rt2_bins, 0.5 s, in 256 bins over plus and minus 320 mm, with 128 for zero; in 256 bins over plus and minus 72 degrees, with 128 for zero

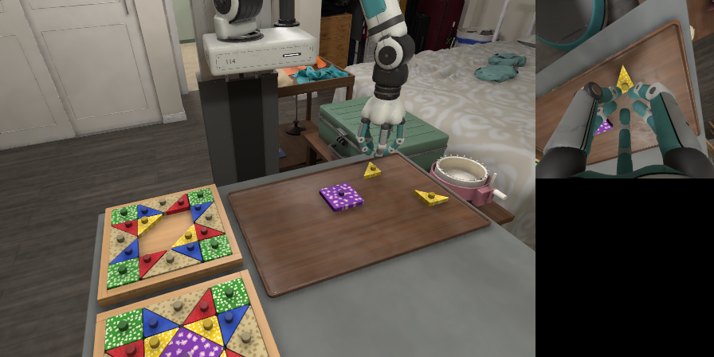R 453 281 83, 0 0 -100, 97 23 0, 26, tips 0 -21 147, 20 -6 146, 13 17 147, -12 17 146, -20 -7 147. Base. Camera 1124 -172 537, -80 18 -58, 25 97 -4

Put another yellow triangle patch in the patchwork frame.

0 128 127 118 128 128 128 213 128 128 128 128 128 128 128 128 128 128 128 128 128 128 128 128 128 128
